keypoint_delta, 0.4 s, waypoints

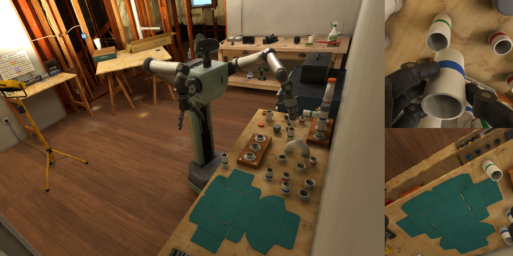R -98 702 1121, 10 99 -13, 83 -1 55, 126, tips 0 -75 145, 23 74 147, 0 74 147, -23 74 147. L 593 887 1369, 25 97 -4, 8 2 100, 35, tips 0 23 144, 23 -18 145, 0 -29 147, -23 -19 145. Base. Camera 1102, -7 55 83, 99 13 0

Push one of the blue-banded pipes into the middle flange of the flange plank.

R501500500m500500500r500500500 L370536459500501470485500502t500479492i500507498m500523494r500508498 B500500500
